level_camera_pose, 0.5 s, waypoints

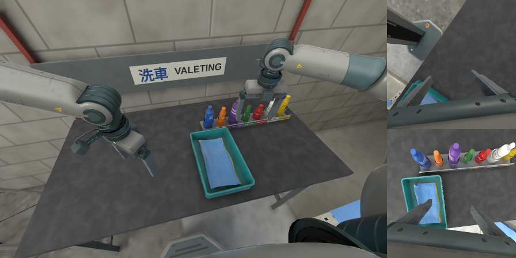R 255 436 460, 4 100 5, 100 -4 -3, 123. L -188 462 257, 5 100 2, -86 3 50, 123. Base. Head -12 48. Camera 680, 0 74 67, 100 0 0
R564609365504600505600496497123 L453615314505600502414503550123 B500500500 E500500

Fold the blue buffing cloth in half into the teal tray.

R576605363501600509600499495127 L441613315500600500421500561127
